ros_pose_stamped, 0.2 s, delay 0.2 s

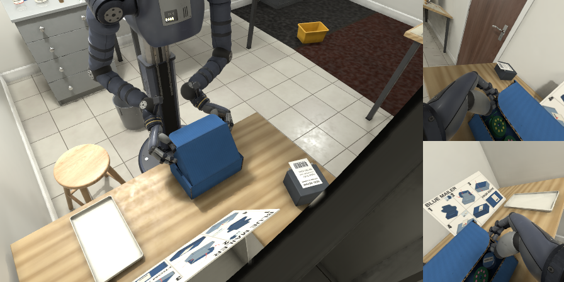R 461 -244 900, 81 37 -45, 41 -91 0, 8, tips 17 33 124, 25 58 126, 7 55 125, -10 43 56, -22 42 51. L 468 -27 900, 82 -37 -44, -42 -91 -1, 0, tips 15 -37 124, 24 -53 127, 6 -51 125, -10 -43 56, -22 -41 51. Base. Camera 991 -485 1665, -52 39 -76, 59 81 1
right_pose: {position: {x: 0.4614, y: -0.2437, z: 0.9004}, orientation: {x: -0.833, y: -0.178, z: -0.512, w: 0.112}}
right_gripper: {position: 0.0084}
right_thumb: {thumb_x: 0.0165, thumb_y: 0.0333, thumb_z: 0.1241}
right_index: {index_x: 0.0247, index_y: 0.0582, index_z: 0.1264}
right_middle: {middle_x: 0.0074, middle_y: 0.0551, middle_z: 0.1254}
right_ring: {ring_x: -0.0099, ring_y: 0.0433, ring_z: 0.0560}
right_little: {little_x: -0.0219, little_y: 0.0419, little_z: 0.0508}
left_pose: {position: {x: 0.4676, y: -0.0274, z: 0.9004}, orientation: {x: 0.829, y: -0.184, z: 0.517, w: 0.111}}
left_gripper: {position: 0.0004}
left_thumb: {thumb_x: 0.0154, thumb_y: -0.0368, thumb_z: 0.1242}
left_index: {index_x: 0.0238, index_y: -0.0533, index_z: 0.1266}
left_middle: {middle_x: 0.0063, middle_y: -0.0512, middle_z: 0.1249}
left_ring: {ring_x: -0.0102, ring_y: -0.0429, ring_z: 0.0562}
left_little: {little_x: -0.0217, little_y: -0.0415, little_z: 0.0513}
base: {forward: 0.0000, left: 0.0000, turn_left: 0.000}

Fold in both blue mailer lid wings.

right_pose: {position: {x: 0.4446, y: -0.2503, z: 0.9095}, orientation: {x: -0.832, y: -0.180, z: -0.512, w: 0.113}}
right_gripper: {position: 0.0181}
right_thumb: {thumb_x: 0.0155, thumb_y: 0.0306, thumb_z: 0.1241}
right_index: {index_x: 0.0235, index_y: 0.0638, index_z: 0.1248}
right_middle: {middle_x: 0.0064, middle_y: 0.0631, middle_z: 0.1252}
right_ring: {ring_x: -0.0099, ring_y: 0.0402, ring_z: 0.0635}
right_little: {little_x: -0.0210, little_y: 0.0397, little_z: 0.0562}
left_pose: {position: {x: 0.4683, y: -0.0301, z: 0.8980}, orientation: {x: 0.830, y: -0.188, z: 0.512, w: 0.114}}
left_gripper: {position: 0.0000}
left_thumb: {thumb_x: 0.0144, thumb_y: -0.0465, thumb_z: 0.1211}
left_index: {index_x: 0.0224, index_y: -0.0440, index_z: 0.1234}
left_middle: {middle_x: 0.0061, middle_y: -0.0493, middle_z: 0.1238}
left_ring: {ring_x: -0.0106, ring_y: -0.0425, ring_z: 0.0557}
left_little: {little_x: -0.0211, little_y: -0.0409, little_z: 0.0516}
base: {forward: -0.0002, left: 0.0000, turn_left: 0.000}
